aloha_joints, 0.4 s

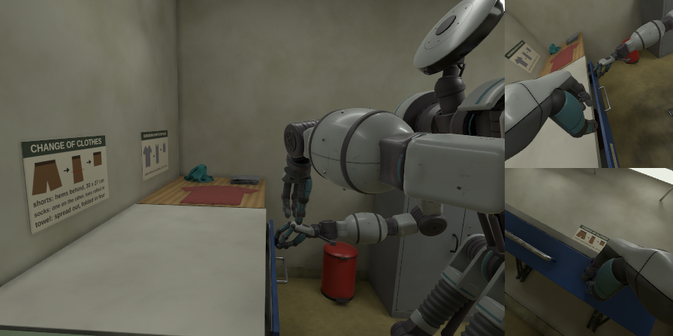R joints -3 20 7 108 127 -19 -106, 563 -298 756, 75 25 -61, 58 18 80, 0, tips 17 49 150, 33 65 156, 4 65 154. L joints 98 59 -79 125 -87 57 165, 543 104 1034, 0 1 -100, -20 98 1, 35, tips 22 -30 153, 30 -85 155, 6 -85 155. Torso joints 490. Base. Camera 627 879 1291, 6 -99 -16, -100 -6 2
[1.706, 1.037, -1.380, 2.190, -1.525, 1.003, 2.873, 0.29, 0.022, -0.030, 0.153, 0.030, -0.085, 0.155, 0.006, -0.085, 0.155, -0.056, 0.350, 0.125, 1.886, 2.208, -0.333, -1.843, 0.00, 0.017, 0.049, 0.150, 0.033, 0.065, 0.156, 0.004, 0.065, 0.154, 0.490, 0.000, 0.000, 0.000]

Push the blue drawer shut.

[1.706, 1.037, -1.380, 2.189, -1.524, 1.003, 2.872, 0.29, 0.022, -0.030, 0.153, 0.030, -0.086, 0.155, 0.006, -0.085, 0.155, -0.043, 0.370, 0.104, 1.877, 2.237, -0.314, -1.860, 0.00, 0.021, 0.073, 0.141, 0.031, 0.049, 0.147, 0.005, 0.059, 0.151, 0.489, 0.000, 0.000, 0.000]
